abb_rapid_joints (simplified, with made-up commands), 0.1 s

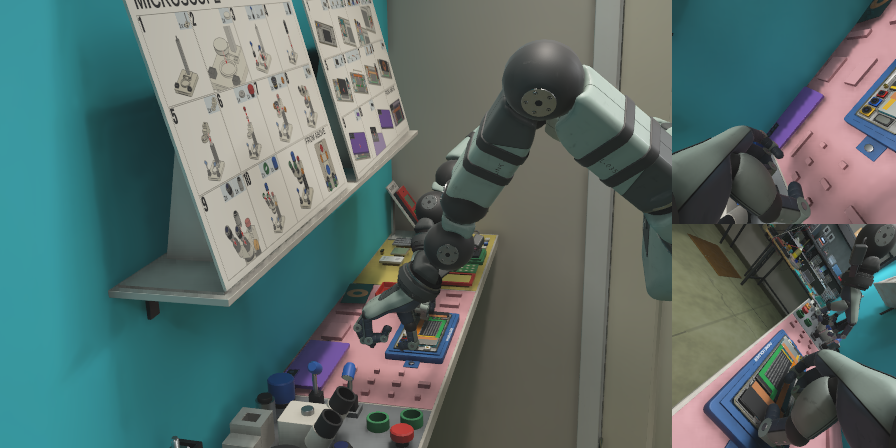R joints 108 28 51 97 15 -23 -100, 481 -22 20, 3 9 -100, -1 100 9, 18, tips 14 18 92, 14 61 91, 5 37 62, -8 34 55. L joints 141 22 19 123 26 18 -8, 497 202 62, 0 0 -100, -100 -1 0, 21, tips 13 -16 91, 14 -62 92, 5 -36 62, -9 -34 55. Torso joints 669. Base. Camera 210 1266 591, 31 -91 -28, -95 -31 -5
T_ROB_R: MoveAbsJ [108.4,27.6,51.0,97.2,15.1,-22.9,-100.1], v10, fine, tool0;
T_ROB_R: g_MoveTo 18.4;
T_ROB_R: Set_thumb [13.9,17.7,91.8];
T_ROB_R: Set_index [13.8,60.6,91.0];
T_ROB_R: Set_middle [5.5,36.7,61.9];
T_ROB_R: Set_ring [-8.1,34.1,55.3];
T_ROB_L: MoveAbsJ [140.8,21.9,19.5,123.4,25.8,18.1,-7.9], v10, fine, tool0;
T_ROB_L: g_MoveTo 21.0;
T_ROB_L: Set_thumb [13.3,-15.8,90.6];
T_ROB_L: Set_index [13.5,-62.5,91.5];
T_ROB_L: Set_middle [5.4,-36.3,61.9];
T_ROB_L: Set_ring [-8.6,-33.7,55.2];
Set_torso [669.1];
Set_base [0.0,0.0,0.0];

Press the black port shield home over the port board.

T_ROB_R: MoveAbsJ [108.4,27.7,51.1,97.3,15.0,-23.0,-100.0], v20, fine, tool0;
T_ROB_R: g_MoveTo 19.3;
T_ROB_R: Set_thumb [13.8,17.4,91.2];
T_ROB_R: Set_index [13.4,61.0,91.0];
T_ROB_R: Set_middle [5.5,36.8,61.6];
T_ROB_R: Set_ring [-8.1,34.1,54.8];
T_ROB_L: MoveAbsJ [140.8,21.9,19.5,123.5,25.8,18.2,-7.9], v10, fine, tool0;
T_ROB_L: g_MoveTo 21.3;
T_ROB_L: Set_thumb [13.2,-15.8,90.5];
T_ROB_L: Set_index [13.2,-62.5,91.4];
T_ROB_L: Set_middle [5.5,-36.4,62.0];
T_ROB_L: Set_ring [-8.6,-33.7,55.3];
Set_base [0.0,-0.2,0.0];
